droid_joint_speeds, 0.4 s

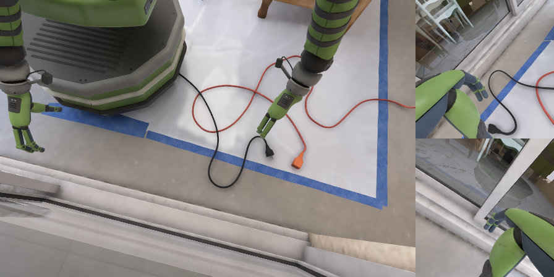R joints -73 87 -38 128 8 -30 56, 440 10 214, 0 0 -100, 100 0 0, 118, tips 15 -28 141, 23 110 144, 6 110 144. L joints 80 47 -4 99 -117 -42 15, 230 696 184, 3 5 -100, -92 39 0, 80, tips 15 9 145, 23 -86 144, 6 -87 144. Torso joints 13. Camera 592 535 882, -34 -4 -94, -23 97 4

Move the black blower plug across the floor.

[0.00, 0.00, 0.00, 0.00, 0.00, 0.00, 0.00, 0.00, 0.000, 0.000, 0.000, 0.000, 0.000, 0.000, 0.000, 0.000, 0.000, -0.13, 0.37, -0.10, -0.59, -0.43, -0.29, -0.08, 0.44, 0.000, -0.019, 0.005, 0.000, 0.002, 0.000, 0.000, 0.002, 0.000, 0.000]
